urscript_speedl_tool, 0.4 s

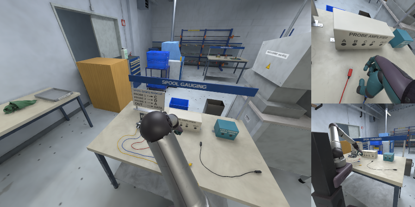R 139 670 568, -24 97 1, 82 19 54, 15, tips 17 26 106, 17 68 108, 6 43 74, -10 40 66, -22 39 59. Base. Camera 746, 0 55 83, 100 0 0

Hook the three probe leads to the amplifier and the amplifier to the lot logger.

speedl(in_tool([0.020, -0.023, 0.028, -0.52, 0.31, 0.96]), a=5)
rq_move(214)
set_thumb([0.000, 0.000, 0.000])
set_index([0.000, 0.000, 0.000])
set_middle([0.000, 0.000, 0.000])
set_ring([0.000, 0.000, 0.000])
set_little([0.000, 0.000, 0.000])
set_base([0.000, 0.000, 0.000])
